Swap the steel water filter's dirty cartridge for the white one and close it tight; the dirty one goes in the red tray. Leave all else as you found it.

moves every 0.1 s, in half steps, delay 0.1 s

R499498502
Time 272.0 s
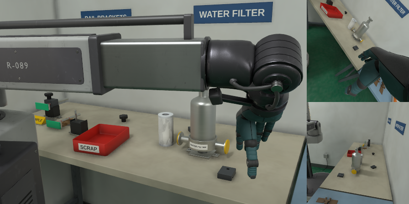C515 R542568394500600500512500599093t515490622i521603619m504605623r487605619l472601598e519517374

R498498515
R498500536497502501500
R497500561495502501500
R497498584495504501500
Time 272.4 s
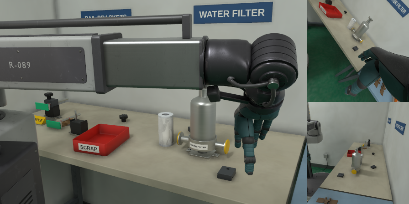C515 R542568401499600498513502599093t515490622i521603619m504605623r487605619l472601598e518517381

R497496600493504500500
R496496605493504500500
R496490605495504501500
R496486602495504501500
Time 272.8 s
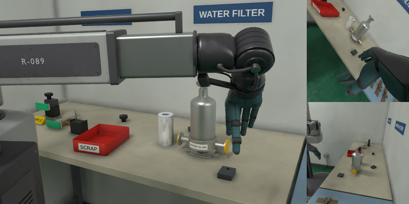C515 R541567423497600493516508598093t515490622i521603619m504605623r487605619l472602598e517515402

R496480602494506499500
R496474602493506500500
R495466599492506502500
R499460597492506502500
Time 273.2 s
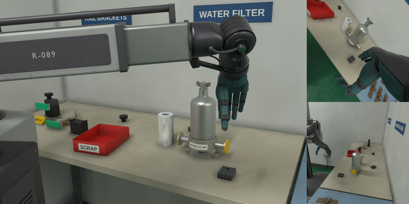C515 R540561445496599486520514597093t515490622i521603619m504605623r487605619l472602598e515509423

R497458596492506502500
R496454593490506501500
R496452593490508501500
R496452593490508501500
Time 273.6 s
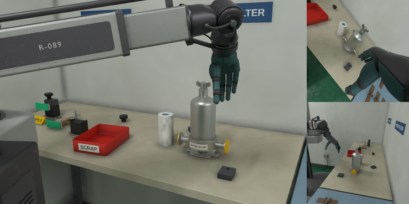C515 R540552465494597479525522594093t515490622i521603619m504605623r487605619l472602598e516499443

R496452593490506501500
R496454593491506504500
R495458595494506503500
R497466596495504501500
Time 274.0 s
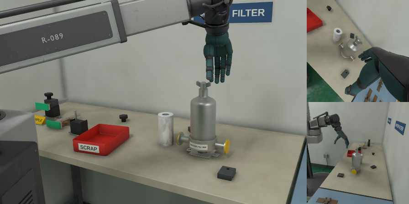C515 R539542482491596472528529591093t515490622i521603619m504605623r487605619l472602598e516492459

R497480596
R496496597
R497506584
R497508561
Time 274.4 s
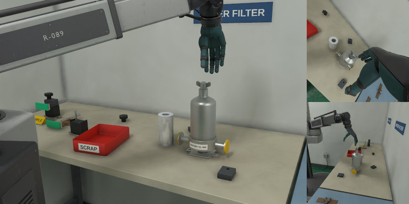C515 R539539505490595470529532590093t515490622i521603619m504605623r487605619l472602598e517487482

R498506536
R499504513
hold
R499500502
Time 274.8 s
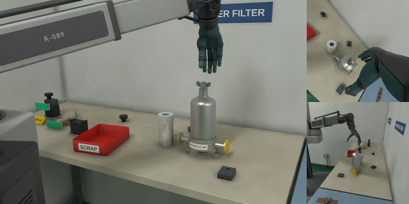C515 R538541509490595470529531590093t515490622i521603619m504605623r487605619l472602598e517488486

hold
hold
hold
R498498503
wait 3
Rt507504501i500503499m500501500
Rt534523501i501509496m500510498r500504498
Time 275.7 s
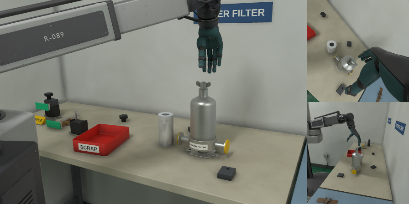C515 R538540509490595471529531590093t515490622i521603619m504605623r487605619l472602598e517488486

Rt556553489i503523487m500522492r498514493l497504497
Rt551578469i505529479m500531485r497523486l494509493
Rt515586455i504526478m501534477r496528478l491515487
Rt485565462r497520483l492515485
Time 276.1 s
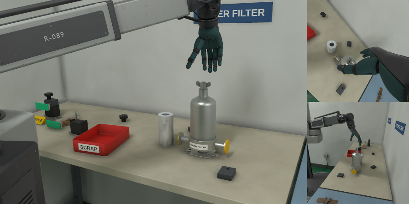C515 R538540509490595471529531590063t579553604i525630603m504632612r485624609l467608594e517488486

Rt480532482i501503497m500509492l495506494
Rt488509497m500501498r499505495l498502498
Rt493498506i501492508m500474519r500493507l499499501
Rt490489513i503488511m500423521r502450524l502478515
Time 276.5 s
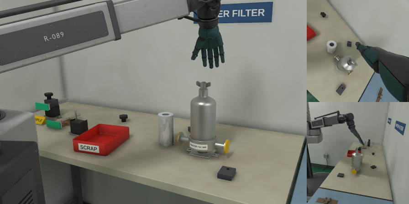C515 R538540509490595471529531590027t561600577i527637596m504647601r483640595l461618584e517488486

Rt482483515i502478516m501393487r507404505l511438515
Rt477482511m501412457r508404471l518420490
Rt484489505r512440454l515436468
Rt491494502i500494504r505479469l511471469
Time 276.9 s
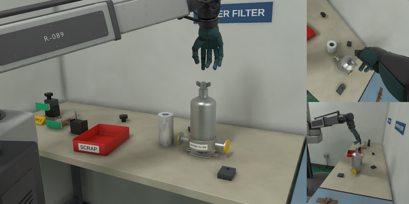C515 R538540509490595471529531590000t537582594i529616612m505534589r491537595l472544593e517488486

Rt498497501i500495503m500497491r500494484l506493481
Rr500498491l503498491
R499512502r500499497l501499497
R497528501t500499500m500500499r499500498l501500498
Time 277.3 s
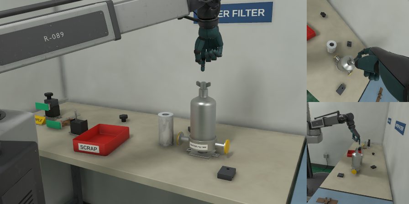C515 R538541509490595471529531590000t533579595i529610616m505529575r492526570l481529566e517489486

R496538500
R496544500
R497540501r500500499
R499534502
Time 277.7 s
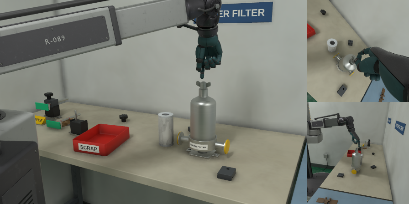C515 R537549509490595471529531590000t533578595i529610616m505529574r492526569l481529565e516496485

R491524499
R481508496
R478500494
R481500489
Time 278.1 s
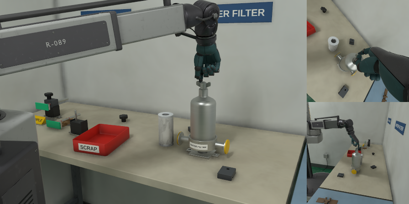C515 R536553508490595471529531590000t533578595i529610616m505529574r492526569l481529564e514499484

R486500485
R488500481
R490500482i501498501
R492500482i501497501
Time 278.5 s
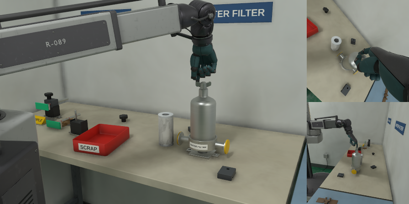C515 R533553505490595471530531590000t533578595i528613615m505529574r492526569l481529564e511499481

R498500483i501497501
R507500483i500496501
R513500487i500496502
R514500488i499496502
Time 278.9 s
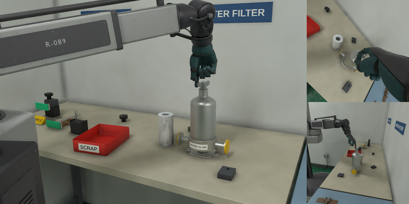C515 R532553501490595471529531591000t533578595i530612615m505529574r492526569l481529564e511499477

R512500491
Ri498497501
Ri497497501
hold
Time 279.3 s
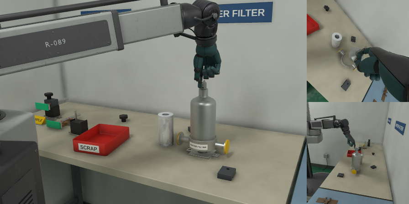C515 R535553499490595471529531591000t533578595i531610616m505529574r492526569l481529564e513499476

Ri497498501
hold
hold
hold
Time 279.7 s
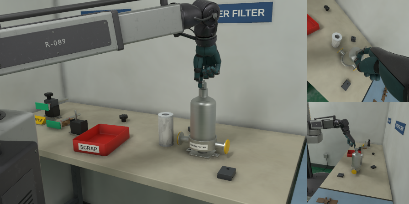C515 R535553499490595471529531591000t533578595i529609616m505529574r492526569l481529564e513499476

R512500495i498499501
R527498493
R541498506500502500500
R545500522500504500500
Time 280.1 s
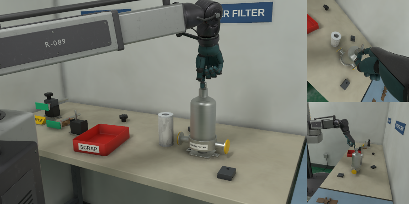C515 R537553498490595471529531591000t533578595i529609616m505529574r492526569l481529564e516499475

R528500542498506499500i498500500
R503500558498506499500i499503498
R470500554501506498500i500504498
R448500537i501506497
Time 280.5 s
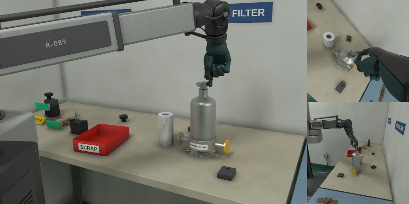C515 R543553505489595470532532589000t533578595i527605618m505529574r492526569l481529564e521499483

R440500504500504500500
R445500475500504500500i502503499
R469500454500504500500i502500500
R496500444499504502500i503500500
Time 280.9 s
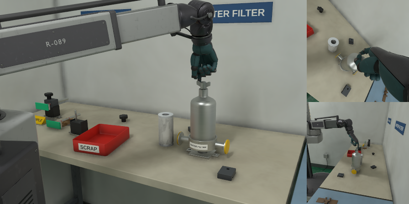C515 R532553507489595472536531588000t533578595i526613614m505529574r492526569l481529564e510499483

R526500455499504502500i502498501
R547500475i501498501
R555500505498504499500i499497502
R549500531498506499500i497496502
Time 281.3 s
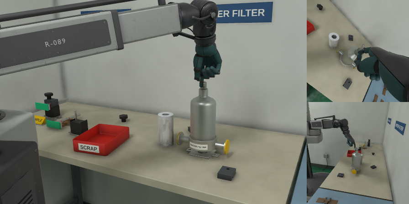C515 R537553497487595472538531587000t533578595i533612614m505529574r492526569l481529564e516499476

R524500554500506500500i497498501
R495500564500506500500i497500500
R464498549
R444498528500504500500i500503499
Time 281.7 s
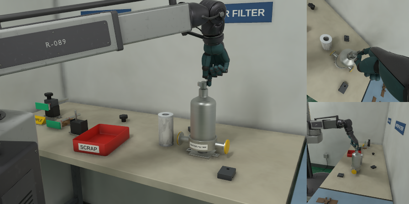C515 R541553506486595472541531586000t533578595i528606617m505529574r492526569l481529564e518499483

R440500495500504500500i501504499
R448500470500504500500i502503499
R476500451500504500500i502501499
R506500446500504500500i502498501
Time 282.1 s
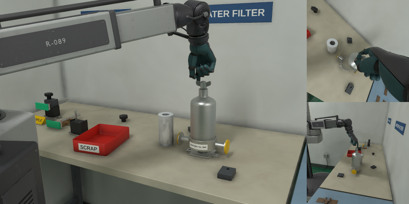C515 R530553506486595473544531584000t533578595i528613615m505529574r492526569l481529564e507499482

R535500460500504500500i501496501
R552500482500504500500i499495502
R552500514497504501500i498495502
R541498540498506499500
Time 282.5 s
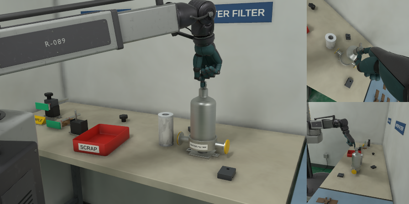C515 R535552498485595474546530583000t533578595i532610615m505529574r492526569l481529564e512499475

R515500558500506500500i497500500
R486500559500506500500i498503499
R456500544i499504499
R440500518500504500500i500504499
